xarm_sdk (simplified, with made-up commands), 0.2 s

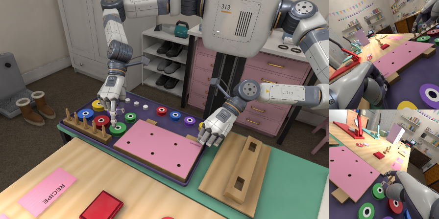R 615 -247 57, 10 19 -98, 98 14 12, 0, tips 32 78 95, 29 111 121, 5 40 64, -10 38 59, -22 37 55. L 564 38 21, 19 -27 -94, -95 21 -25, 0, tips 21 -44 80, 18 -48 124, 6 -44 74, -10 -40 66, -22 -39 60. Base. Camera 1086 122 535, -73 -31 -60, -43 90 6
right.set_servo_cartesian([614.6, -247.3, 56.9, 172.9, -9.8, 99.2])
right.set_gripper_position(0)
right.move_thumb(32.4, 78.3, 94.9)
right.move_index(29.3, 110.6, 120.9)
right.move_middle(5.5, 40.2, 64.1)
right.move_ring(-9.8, 37.8, 59.0)
right.move_little(-21.8, 37.2, 54.6)
left.set_servo_cartesian([564.1, 38.2, 21.0, -165.3, -12.4, -105.5])
left.set_gripper_position(0)
left.move_thumb(21.3, -44.3, 80.1)
left.move_index(17.7, -47.6, 124.4)
left.move_middle(6.0, -43.6, 74.2)
left.move_ring(-9.7, -40.3, 66.1)
left.move_little(-22.3, -38.5, 59.7)
base.move(0.0, 0.0, 0.0)

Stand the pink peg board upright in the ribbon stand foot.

right.set_servo_cartesian([614.6, -247.4, 56.7, 172.9, -9.8, 99.2])
right.move_thumb(32.8, 77.8, 95.2)
right.move_index(29.3, 110.4, 120.9)
right.move_middle(5.5, 40.2, 64.0)
right.move_ring(-9.8, 37.8, 59.2)
right.move_little(-21.6, 37.2, 54.5)
left.set_servo_cartesian([564.3, 28.0, 21.0, -165.3, -12.4, -105.5])
left.move_thumb(21.9, -44.6, 80.1)
left.move_index(17.7, -45.6, 123.4)
left.move_middle(6.0, -44.0, 74.2)
left.move_little(-22.3, -38.5, 59.6)
base.move(0.0, 0.2, 0.0)
